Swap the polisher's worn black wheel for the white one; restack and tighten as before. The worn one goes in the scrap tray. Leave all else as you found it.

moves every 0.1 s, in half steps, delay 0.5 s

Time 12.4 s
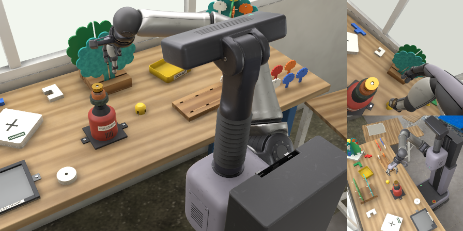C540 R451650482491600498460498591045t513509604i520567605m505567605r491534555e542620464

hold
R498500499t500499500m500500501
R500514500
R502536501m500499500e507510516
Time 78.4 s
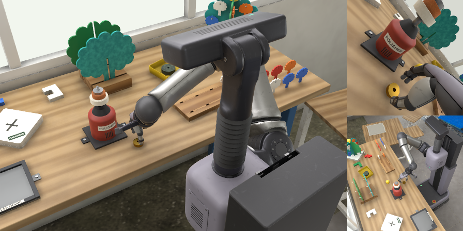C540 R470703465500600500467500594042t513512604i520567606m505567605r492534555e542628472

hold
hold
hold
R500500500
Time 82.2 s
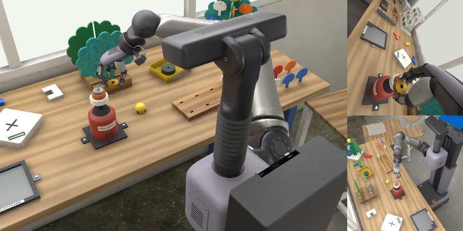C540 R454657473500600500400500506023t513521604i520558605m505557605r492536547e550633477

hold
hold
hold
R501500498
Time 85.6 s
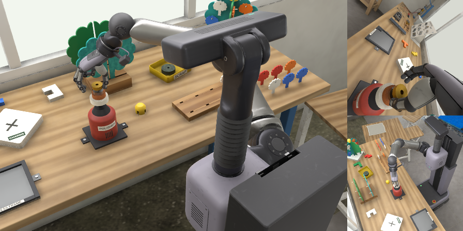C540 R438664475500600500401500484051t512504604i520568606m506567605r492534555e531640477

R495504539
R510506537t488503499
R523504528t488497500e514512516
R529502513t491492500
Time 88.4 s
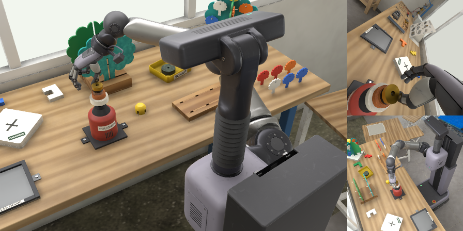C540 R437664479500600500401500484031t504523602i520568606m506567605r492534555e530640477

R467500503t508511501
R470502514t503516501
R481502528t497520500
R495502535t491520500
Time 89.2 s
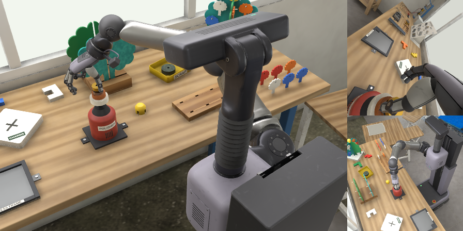C540 R433664474500600500401500484056t526499604i520568606m506567605r492534555e525641474

R554502496t489484502e553504525
R553500490t494478503
R538498488t500478503
Rt504487502
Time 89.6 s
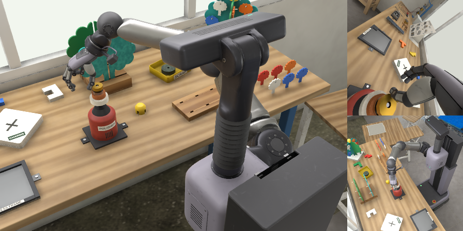C540 R433664478500600500401500484029t522526602i520568606m506567605r492534555e526641475

Rt506498501
Rt506503501
hold
R493500496
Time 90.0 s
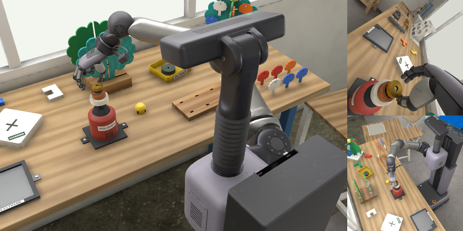C540 R441664479500600500401500484040t505515603i520568606m506567605r492534555e535641479

R480502490
R473502483t501501500
R474502477
R478500475
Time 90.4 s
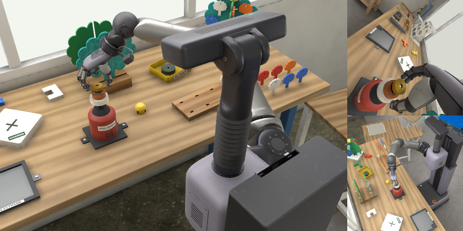C540 R442664478500600500401500484047t510508605i520568606m506567605r492534555e536641479

R475500475t502506500
R469498481t502509500
R467498489t503513500
R467498501t502518500
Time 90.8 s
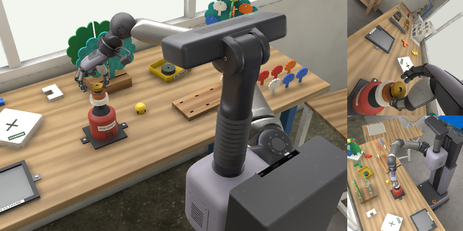C540 R440665477500600500401500484046t512509605i520568606m506567605r492534555e533641478

R469500516t497521499
R478500529t493522499
R493502538t489516498
R509504536t490506499
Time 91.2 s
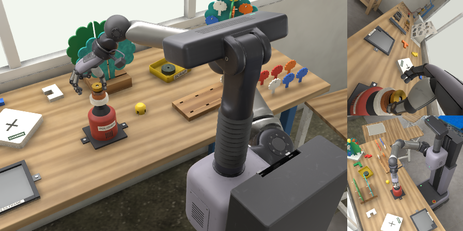C540 R437665474500600500401500484056t512499604i520568606m506567605r492534555e530640476

R522502525t491499500
R528500512t493494501
R529498499t496492501
R527500486t498489502
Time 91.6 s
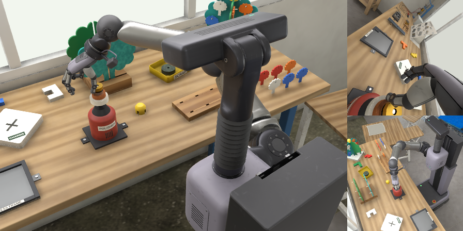C540 R432664474500600500401500484038t521516604i520568606m506567605r492534555e526640474

R522500479t501488502e523502512
R513500471t504488502
R500498465t507491501
R488498467t510494501
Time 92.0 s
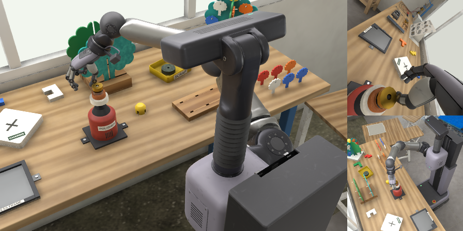C540 R434665480500600500401500484031t509524602i520568606m506567605r492534555e527641476

R477498472t512499501
R469498481t513505501
R465498492t511511501
R461500495t506516500
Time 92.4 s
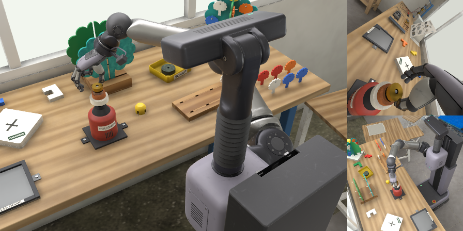C540 R438665478500600501401500484043t503512604i520568606m506567605r492534555e532641478

R457500490t499518500
R462500486t496517500
R472500485t495511499
R499498478t494501500
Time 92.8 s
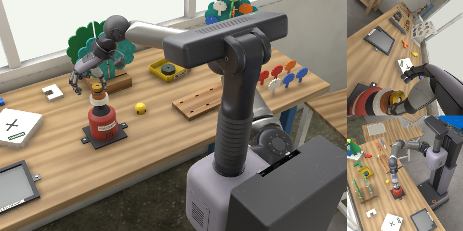C540 R436665474500600500401500484058t513497604i520568606m506567605r492534555e530640476

R534498472t494496501
R563498478t495494501e566492531
R579498497
R568496527
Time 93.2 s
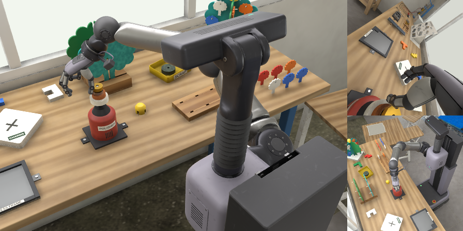C540 R430665472500600500401500484042t520513604i520568606m506567605r492534555e524641473

R544496555
R518496558
R505498538
hold
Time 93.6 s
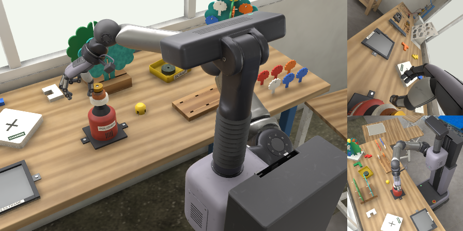C540 R433665469500600501401500484042t514513605i520568606m506567605r492534555e528639475

hold
R499498497500500500500
hold
Rt500505500i500495500m500496501
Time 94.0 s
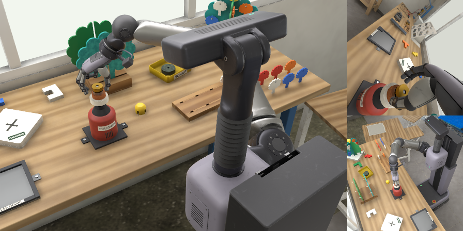C540 R442665476500600500401500484044t513511605i520568606m506567605r492534555e536640479

hold
Rt500505500i500495500m500495500
Rt500505500i500494500m500494500
Rt499504500i500494500m500494500
Rt499505500i500494500m500495500
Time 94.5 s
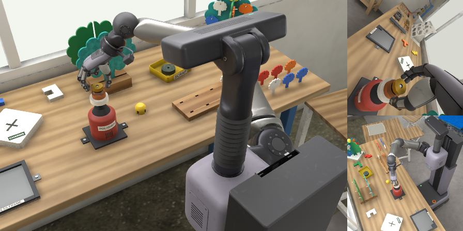C540 R442665478500600500401500483044t513511605i520568606m506567605r492534555e536641479

Rt500505500i500499500m500494500
Rt500500499m500494500
Rt500502499i500497499m500499499
Rt501514497i499490498m500495498r500500499
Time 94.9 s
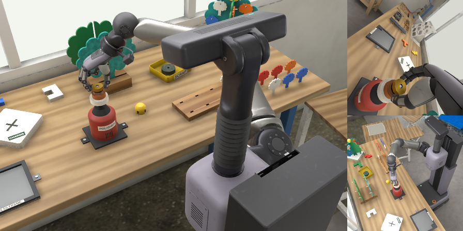C540 R442665478500600500401500483031t513517605i520561606m506561605r492534555e536641479

Rt502524493i498486496m499491495r500500497
Rt502525492m499490495
R499498497500508500500i498486496m499490496
R499496497500522500500t503523493m500492497r500500498
R500496496500536500500r500500498
R500496496500542500500t505522493i498486496r500500498e512478491
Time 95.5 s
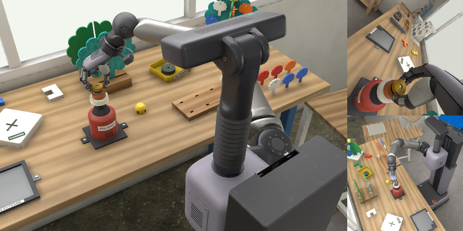C540 R442665478500600500401500483026t513519604i520559606m506556605r492534555e536641479

R499498497500544500500
R498498496500544500500r500500498
R498498496502544501500t507526491i498485496m500491497
R498498496502546501500t508527490i498485495m500491496r500501498
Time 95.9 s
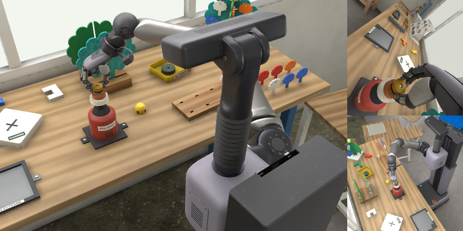C540 R442665478500600500401500488022t510521604i520558605m505553604r492534552e537640479

R498498496500546500500t509530488i497484495m500489496
R498498496500546500500t510531487i497484494m499489495r500501499e492474479
R498496496500544500500t511531487r500501499
R498496496501544498500t513531487m499488495
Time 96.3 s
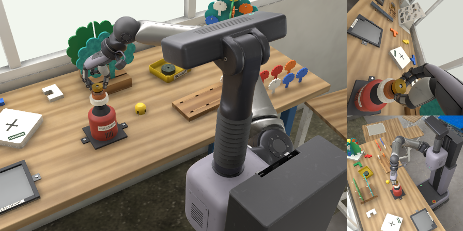C540 R442665478500600500401500514021t509521604i520557605m505554604r492534550e539636477

R498496496501546498500
R498496496500546500500t515531487
R498496496500540500500
R498496496500530500500t517531487i496485495
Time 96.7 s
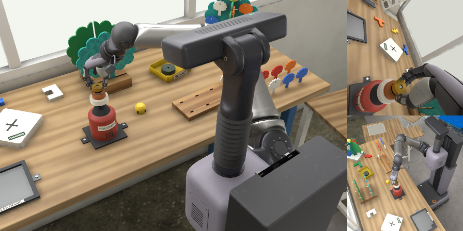C540 R442665478500600500408500540020t507522604i521556605m506554604r492535548e539630473

R498496496500522500500
R498496496500518500500t518531486e489498491
R498496496500518500500
R498496496501518498500t519532486i497484494
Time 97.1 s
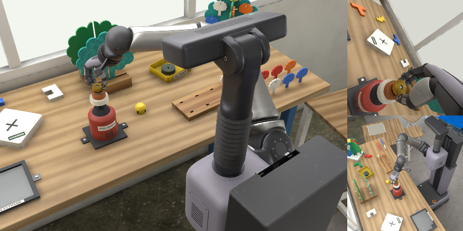C540 R442665478500600500422500563019t505523603i521555605m505553604r492536547e536626469

R496496495501514498500
Rt520532486
R496496495500504500500t521532485
hold
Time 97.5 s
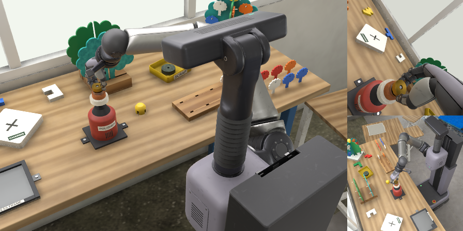C540 R443665478500600500433500574019t505523603i521555605m505553604r492536547e534624466

hold
R498500496500500500500
hold
Ri496483494
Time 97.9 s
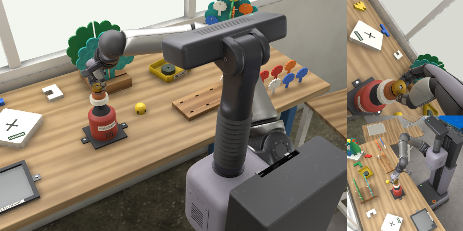C540 R443665478500600500438500579019t506523604i521555605m505553604r492536547e533624464

hold
Rt517528489i496484495m499490496
Rt508512497i499493498m500496498
Rt500499500i501500500m500501500
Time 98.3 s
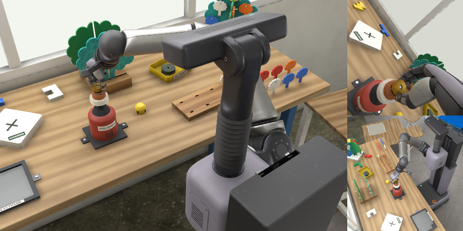C540 R443665478500600500438500579019t507522604i521555605m505553604r492536547e533623465

Rt500498500i501502500m500502500
Rt501497500i500503500m500503500
Rt502497500i500504500m500504500
Rt504490500i500510500m500511500r500499503
Rt505488501i499510500m500512501r500498505
Rt504492501r500498505
Rt503497501r500499505
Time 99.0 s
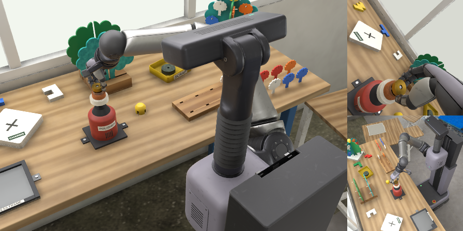C540 R443665478500600500438500579023t506520604i521557605m505555605r492536547e533623465

Rt502501500
hold
R501496498r500500501
R499480497r500500501
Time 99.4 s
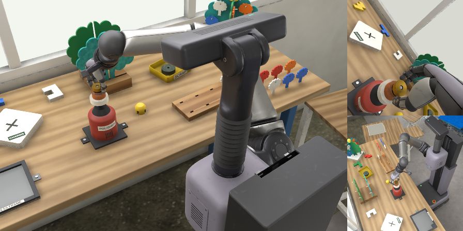C540 R442665478500600500438500579039t509512604i521565606m505564605r492535550e533623464

R499456497500502500500
R507444493497510505500
R522442488494520513500
R534452483492528521500
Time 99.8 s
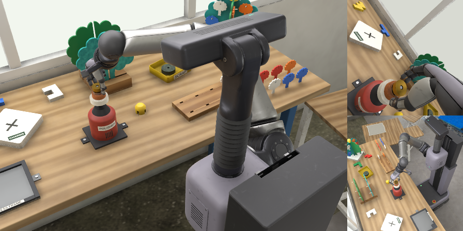C540 R443665478500600500438500579046t512510605i520569605m505568605r492534555e533623464

R539464482491532523500e549480497
R539476482490532524500e549484500
R538482481490534524500e548486499
R538486481490532524500
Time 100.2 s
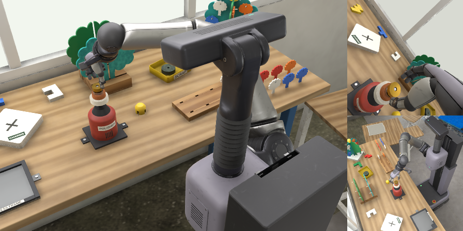C540 R443657477497600498443500582045t512510605i520569605m505568605r492534555e534621462

R539488479488534523500
R539488479489532522500
R538488481489532522500
R527492486492524516500
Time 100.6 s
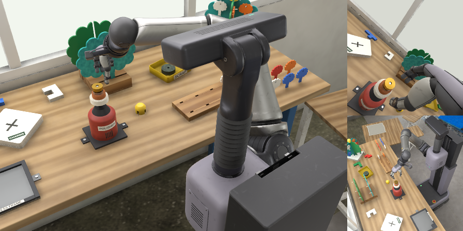C540 R449652474484599495457497590045t512510605i520569605m505568605r492534555e541618462

hold
hold
hold
hold
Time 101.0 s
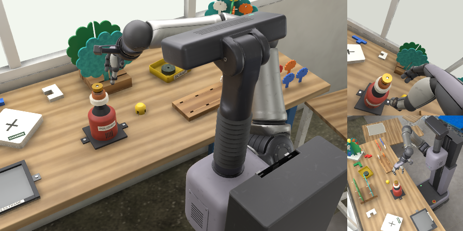C540 R456650470467594494479499598045t512510605i520569605m505568605r492534555e551615460

R499498497
hold
hold
hold
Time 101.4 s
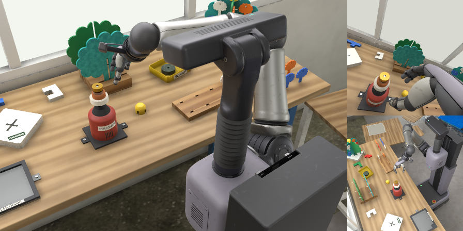C540 R458649470463593494485500599045t512510605i520569605m505568605r492534555e553615459

hold
hold
hold
hold
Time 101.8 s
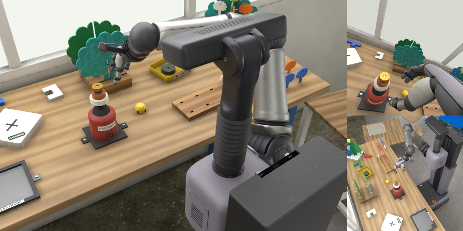C540 R458649469463593494485500599045t512510605i520569605m505568605r492534555e553615459

hold
hold
hold
hold
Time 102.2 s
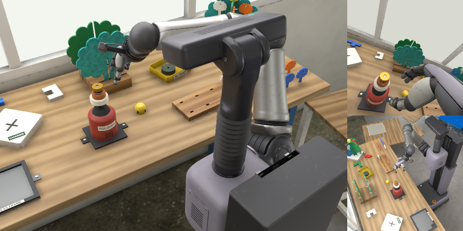C540 R458649469463593494484500599045t512510605i520569605m505568605r492534555e553614459

done
